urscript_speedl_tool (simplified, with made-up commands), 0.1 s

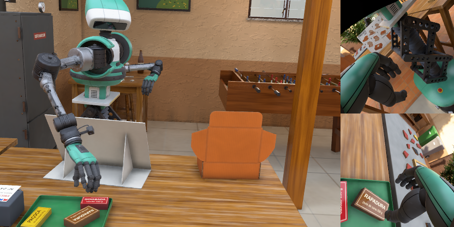R -255 550 1103, -5 97 -22, 82 -9 -57, 67, tips 15 6 125, 21 88 125, 4 88 125, -13 88 121, -27 90 109. L -135 493 2308, -11 96 -24, 37 27 89, 38, tips 15 -21 124, 21 -73 126, 4 -74 125, -13 -74 122, -27 -76 110. Base. Camera 1461, 1 26 97, 100 -4 0

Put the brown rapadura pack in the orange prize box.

right: speedl(in_tool([0.006, -0.010, 0.021, 0.00, 0.00, 0.00]), a=5)
right: rq_move(77)
right: set_thumb([0.000, 0.000, 0.000])
right: set_index([0.000, 0.000, 0.000])
right: set_middle([0.000, 0.000, 0.000])
right: set_ring([0.000, 0.000, 0.000])
right: set_little([0.000, 0.000, 0.000])
left: speedl(in_tool([0.000, 0.000, 0.000, 0.00, 0.00, 0.00]), a=5)
left: rq_move(154)
left: set_thumb([0.000, 0.000, 0.000])
left: set_index([0.000, 0.000, 0.000])
left: set_middle([0.000, 0.000, 0.000])
left: set_ring([0.000, 0.000, 0.000])
left: set_little([0.000, 0.000, 0.000])
set_base([0.000, 0.000, 0.00])
